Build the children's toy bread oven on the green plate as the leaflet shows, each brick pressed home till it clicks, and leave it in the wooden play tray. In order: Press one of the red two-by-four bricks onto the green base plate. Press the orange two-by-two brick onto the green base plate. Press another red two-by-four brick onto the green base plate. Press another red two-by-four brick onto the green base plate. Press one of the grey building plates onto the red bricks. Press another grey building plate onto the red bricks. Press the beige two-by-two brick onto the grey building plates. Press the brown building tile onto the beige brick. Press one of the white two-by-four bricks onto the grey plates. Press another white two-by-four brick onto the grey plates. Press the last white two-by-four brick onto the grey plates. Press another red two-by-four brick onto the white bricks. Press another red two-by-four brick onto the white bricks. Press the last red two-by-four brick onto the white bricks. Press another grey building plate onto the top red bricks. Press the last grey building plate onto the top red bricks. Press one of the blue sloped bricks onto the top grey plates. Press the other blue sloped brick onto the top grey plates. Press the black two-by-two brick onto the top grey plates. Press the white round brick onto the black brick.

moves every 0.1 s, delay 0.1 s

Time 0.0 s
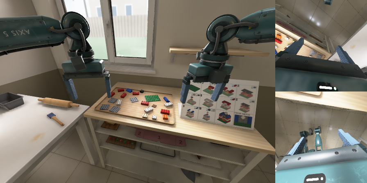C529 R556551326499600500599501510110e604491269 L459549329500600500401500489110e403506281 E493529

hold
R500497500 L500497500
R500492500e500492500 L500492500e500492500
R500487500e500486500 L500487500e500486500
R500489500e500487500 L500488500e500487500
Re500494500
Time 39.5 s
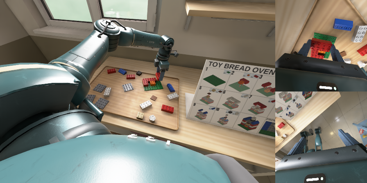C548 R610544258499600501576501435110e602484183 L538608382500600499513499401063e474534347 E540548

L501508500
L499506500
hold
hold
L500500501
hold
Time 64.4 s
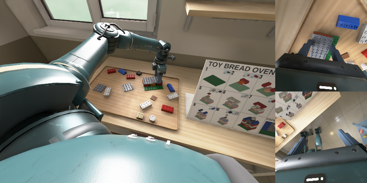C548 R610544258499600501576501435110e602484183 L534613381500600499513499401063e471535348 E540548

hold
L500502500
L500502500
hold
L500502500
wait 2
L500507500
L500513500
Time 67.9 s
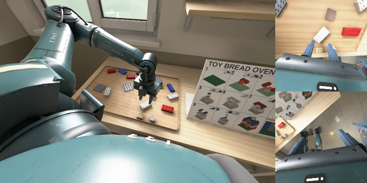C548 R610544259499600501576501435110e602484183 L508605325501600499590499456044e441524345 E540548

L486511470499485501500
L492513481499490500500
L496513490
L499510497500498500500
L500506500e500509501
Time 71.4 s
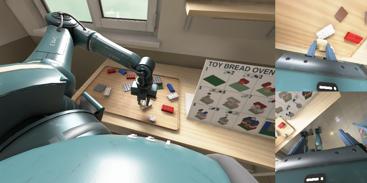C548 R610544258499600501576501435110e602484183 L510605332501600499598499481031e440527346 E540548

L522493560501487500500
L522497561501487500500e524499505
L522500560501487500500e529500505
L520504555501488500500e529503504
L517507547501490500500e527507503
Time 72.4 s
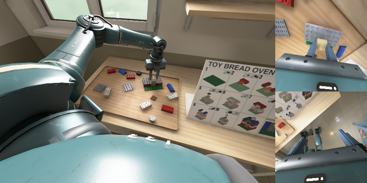C548 R610544258499600501576501435110e602484183 L526608376500600499599500514031e460531349 E540548

L500503500
hold
hold
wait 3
L500502500
L500503501
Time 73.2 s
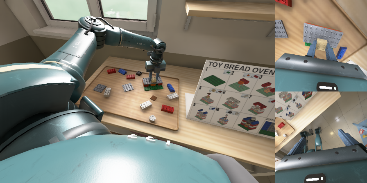C548 R610544258499600501576501435110e602484183 L526609376500600499599500514031e461531349 E540548

L500504501500501500500
L500504500
L500503500
L500502500
hold
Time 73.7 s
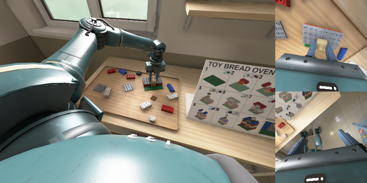C548 R610544259499600501576501435110e602484184 L526611376500600499599500513031e461532349 E540548

L500502500
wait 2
L500505500
L500508500
L500510500499500500500
L499511500
L499511500
hold
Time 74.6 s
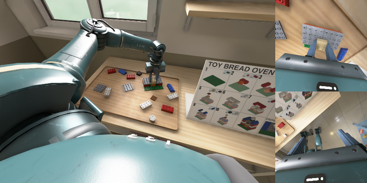C548 R610544259500600501576501435110e602484184 L526612377501600499599499513031e461533349 E540548

hold
L499506500
L499501500500500500511
hold
L500500500
hold
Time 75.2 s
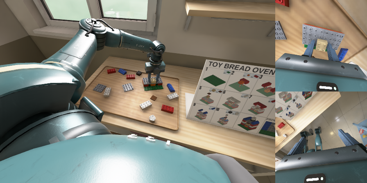C548 R610544258499600501576501435110e602484183 L526612376501600499599499513042e461533349 E540548

hold
hold
L500490500
L500481498500501500503
L500477489500508500500
L499481476500518500500
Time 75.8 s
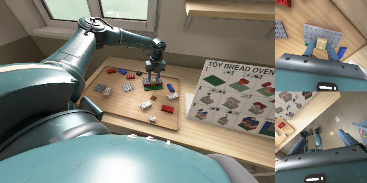C548 R610544258499600501576501435110e602484183 L526607376501600499599499511045e459530349 E540548

L499488461500530500500
L499495451500538500500
L499503449500539500500
L499510455500534500500e497500500
L499517468499524500500e501501500
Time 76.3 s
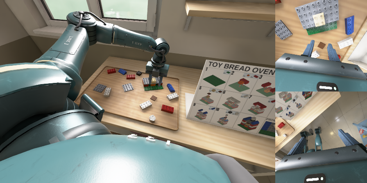C548 R610544259499600501576501435110e602484183 L525603354501600500590499455045e454528348 E540548

L499521482499513500500e503507501
L499518492500505500500e502507501
L500511497500502500500
L500506500
hold
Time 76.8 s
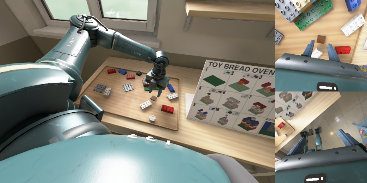C548 R610544259500600501576501435110e602484183 L525611347500600499580499440045e455530348 E540548

hold
L500500500
hold
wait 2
L500509500500499500500
L500517499
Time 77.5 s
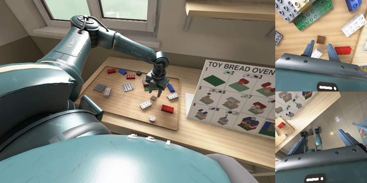C548 R610544258499600501576501435110e602484183 L525612347500600499580499440045e455531348 E540548

L499520499
L500517500
L500513501
L500508500
L500504500
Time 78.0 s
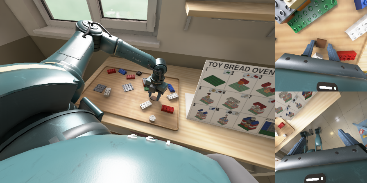C548 R610544258499600501576501435110e602484183 L525620347500600499581499441045e457535349 E540548

hold
hold
L500499500500500500478
hold
hold
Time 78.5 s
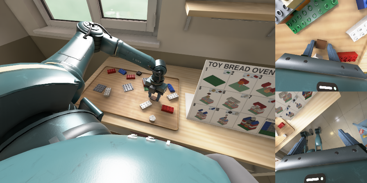C548 R610544258499600501576501435110e602484183 L525621347500600499581499441035e457535349 E540548

hold
hold
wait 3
L500488501
L501475504500497500500
L502463517500487500500
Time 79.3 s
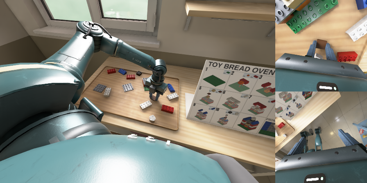C548 R610544258499600501576501435110e602484183 L525618347500600499581499441031e456533349 E540548

L501462532500475500500
L501469546500466500500e501488499
L501480550500462501500e506491499
L502490546500466501500
L502497537500472500500
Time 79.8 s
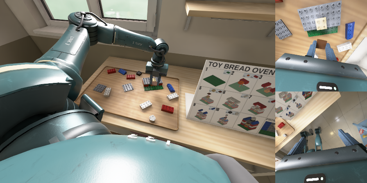C548 R610544258499600501576501435110e602484183 L526602366500600499599500488031e457528348 E540548

L501502526500481500500
L500505515500489500500
L500507506501495500500
L500508502
L500507500
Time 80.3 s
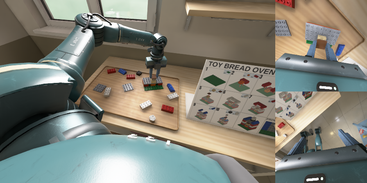C548 R610544258499600501576501435110e602484183 L526604376501600499599499513031e460530348 E540548

hold
hold
hold
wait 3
L500502500
L500503500
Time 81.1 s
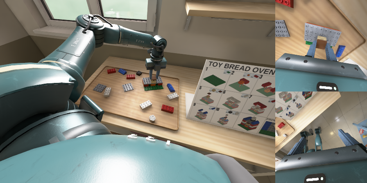C548 R610544258499600501576501435110e602484183 L526605376501600499599499513031e460530349 E540548

L500504500
L500503500
L499503500
hold
L499503500
hold
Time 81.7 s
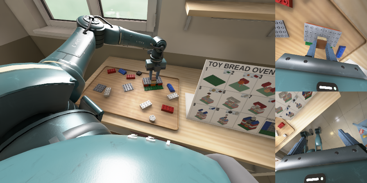C548 R610544259499600501576501435110e602484183 L526607376501600499599499513031e460531349 E540548

hold
L500501500
L500500500
L499499500
hold
L500500500
L501502500
hold
L500502500
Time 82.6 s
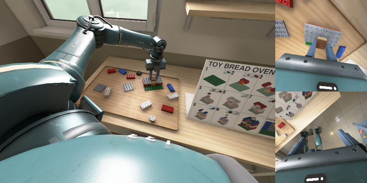C548 R610544258499600501576501435110e602484183 L526607376501600499599499513031e460531349 E540548

hold
hold
L500502500
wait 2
L500505500
L500508500
L499510500499501500500
L499512500
L499511500499500501500
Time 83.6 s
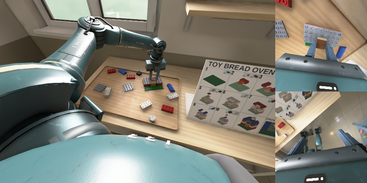C548 R610544259500600501576501435110e602484184 L526608377501600499599499513031e460531349 E540548

hold
hold
L499506500
L499502500500500500511
L499501500
hold
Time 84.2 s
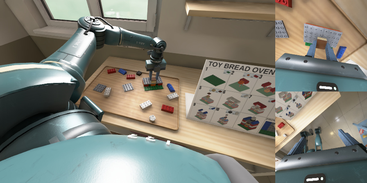C548 R610544258499600501576501435110e602484183 L526608376501600499599499513036e460531349 E540548

L500499500
hold
hold
hold
L500493500
L498486499500502500534
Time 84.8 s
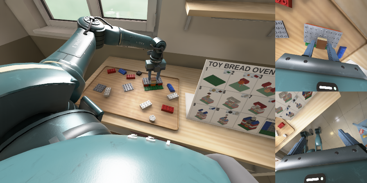C548 R610544258499600501576501435110e602484183 L526608376501600499599500513042e460531349 E540548

L487485497500509500500
L473490493500519500500
L455494489500530500500
L444495486500538500500e442496489
L439497485500541500500
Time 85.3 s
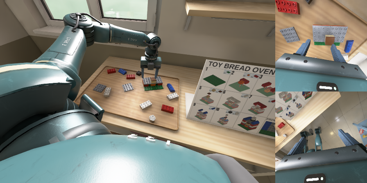C548 R610544258499600501576501435110e602484183 L513602373501600499598499481076e442528346 E540548

L438499484500543500500
L437502484500543500500
L437502484499543500500
L437503484499543500500
L439505485500543500500
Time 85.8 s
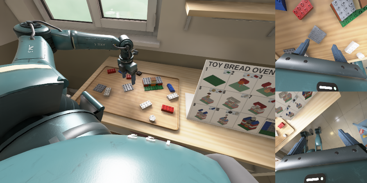C548 R610544258499600501576501435110e602484183 L480602365501600499558499418076e411535331 E540548

L443508485500540500500
L449511487500535501500
L461514490500527501500
L474516493500518501500e487509480
L487515497499509500500e495507491
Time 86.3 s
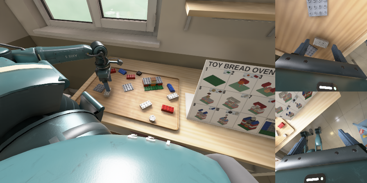C548 R610544258499600501576501435110e602484183 L455607358501600500501500400076e395543313 E540548

L496512500e499503498
L500507501
hold
hold
hold
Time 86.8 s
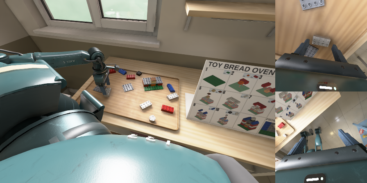C548 R610544258499600501576501435110e602484183 L453612358501600499496499400076e395544313 E540548

hold
L500508500
L500515499
L499518499500501500500
L500515500
L500510500
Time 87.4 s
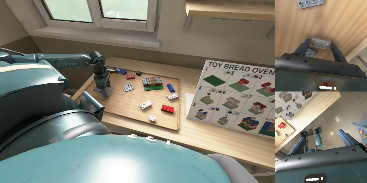C548 R610544258499600501576501435110e602484183 L453618357501600499495499400076e395543314 E540548

L500507500
hold
hold
hold
L500500500500500500478
hold
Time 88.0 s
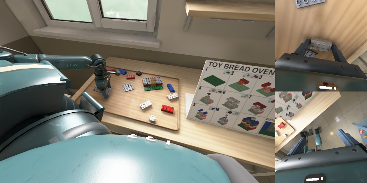C548 R610544258499600501576501435110e602484183 L453620357501600499495499400076e396543315 E540548

hold
hold
hold
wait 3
L501489500
L504477501500502500500
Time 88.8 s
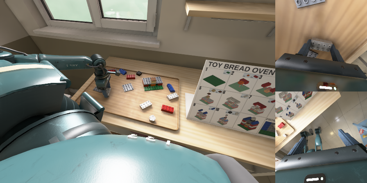C548 R610544258499600501576501435110e602484183 L453620357501600499495499400063e395543315 E540548

L517469506500509500500
L532469512500517500500
L545474518500524500500
L551480520500528500500
L554486520500530500500
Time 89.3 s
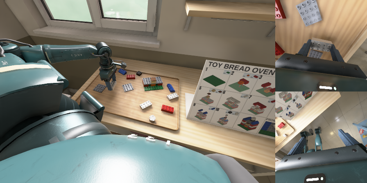C548 R610544258499600501576501435110e602484183 L467606363501600499469499405063e406537327 E540548

L556489520501531499500
L556492521501531499500
L556494521501531499500
L556496521500531500500e555490524
L556497521500531500500e558492520
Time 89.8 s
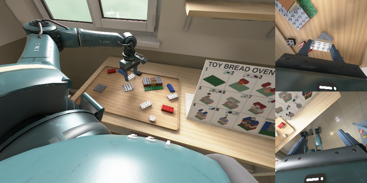C548 R610544258500600501576501435110e602484183 L496601373500600499423500436063e433531344 E540548

L553499520501529499500e556495515
L548500518501527499500
L540501515501523499500
L532503512500518500500
L521505508500512500500
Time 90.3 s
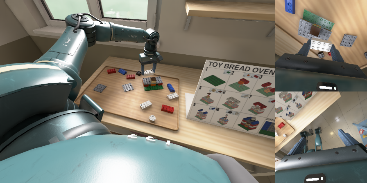C548 R610544259500600501576501435110e602484183 L521600383500600499402500478063e458530349 E540548

L512506504500507500500
L504507502
L501508501
L500506500
L500503500
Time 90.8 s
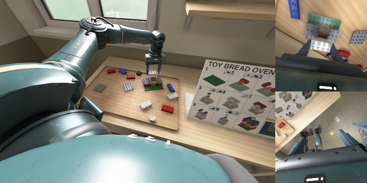C548 R610544258500600501576501435110e602484183 L525604384500600499401500487063e462532349 E540548

hold
hold
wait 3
L499501500
L499503501
L499507501500501500500
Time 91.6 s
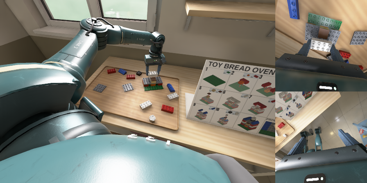C548 R610544258499600501576501435110e602484183 L525604384500600499401500487063e462533349 E540548

L500511500
L500513499
L500512498
L500508499
L500505499
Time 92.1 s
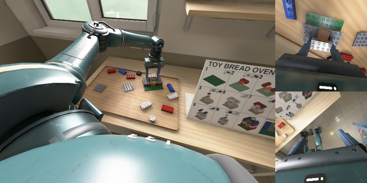C548 R610544258499600501576501435110e602484183 L525610384500600499401500487063e462535349 E540548

L500503500
L500503500
L500502500
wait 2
L500506500
L500511500
L500514500
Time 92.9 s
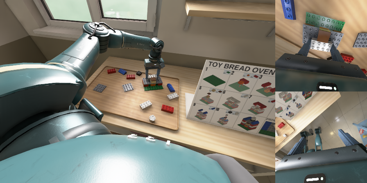C548 R610544259500600501576501435110e602484184 L525611384500600499401500487063e463536349 E540548

L500518500499500500500
L500516499
hold
hold
L500508500
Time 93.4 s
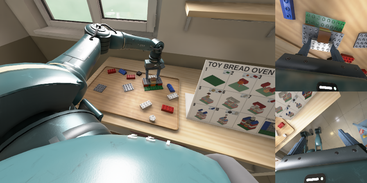C548 R610544259500600501576501435110e602484184 L525612385500600499401500487063e464536349 E540548

L500502500500500499511
L500500500
hold
hold
hold
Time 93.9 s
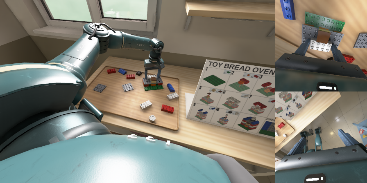C548 R610544259499600501576501435110e602484183 L525611384500600499401500487074e462536349 E540548

hold
L500491500
L500482498500500500503
L498477489500498500500
L494479476500495500500
L490483462500491500500e474485498
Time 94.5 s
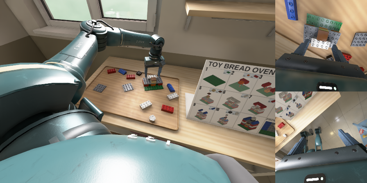C548 R610544258499600501576501435110e602484183 L524605381501600499401500485077e458532349 E540548

L487488451500489500500e473486497
L486494446499488500500e473490496
L486498445499488500500
L486502444499487500500
L487506444499488500500
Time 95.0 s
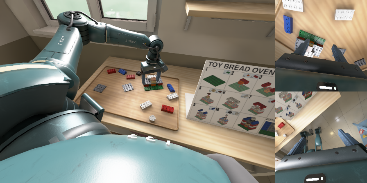C548 R610544258499600501576501435110e602484183 L518600356501600500406501466077e444528347 E540548

L488510449499489500500
L489514457499490501500
L492519470499493501500e500504501
L495522481499496500500e505505501
L498517492
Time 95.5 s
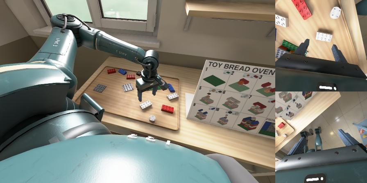C548 R610545259499600501576501435110e602484183 L512607334500600499413500451077e442530347 E540548

L500511497
L500505500
L500503500
hold
hold
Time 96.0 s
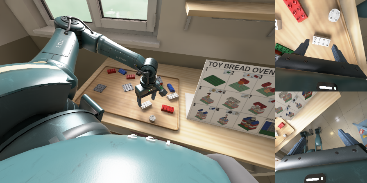C548 R610544258499600501576501435110e602484183 L512611333501600499413500450077e443531347 E540548

hold
L500508500
L500515500
L499518499
L499515500
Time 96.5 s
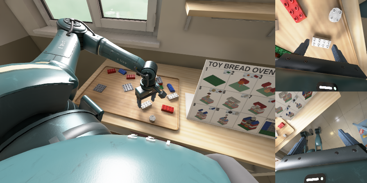C548 R610544258499600501576501435110e602484183 L512616333501600499413500450077e444533347 E540548

L500510500
L500506500
L500503500
hold
hold
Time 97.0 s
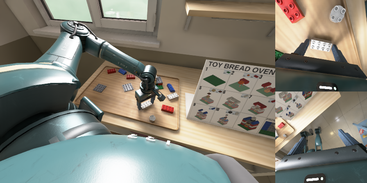C548 R610544258499600501576501435110e602484183 L512619333501600499413500450077e445534347 E540548

L500500500500500500478
hold
hold
hold
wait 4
L500490500
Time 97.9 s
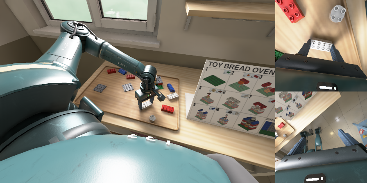C548 R610544258499600501576501435110e602484183 L512619333501600499413500450063e445534347 E540548

L500478503500498500500
L501468515500490500500
L501466528500480501500
L502470541500470501500e494487497
L502478549500463501500
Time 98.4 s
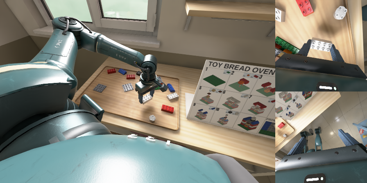C548 R610544258499600501576501435110e602484183 L512606340501600499424500434063e441529346 E540548

L502485554500460500500
L502490555501460500500
L502494552501462500500
L502497547501466501500
L501500538500472501500
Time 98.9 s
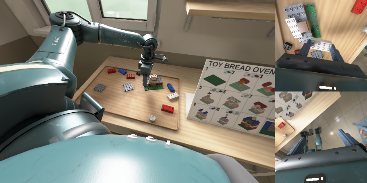C548 R610544259499600501576501435110e602484183 L513600367501600499484499401063e444528347 E540548

L501502529500478500500e511499502
L500504518501486500500
L500506510501493500500
L500508504
L500508501
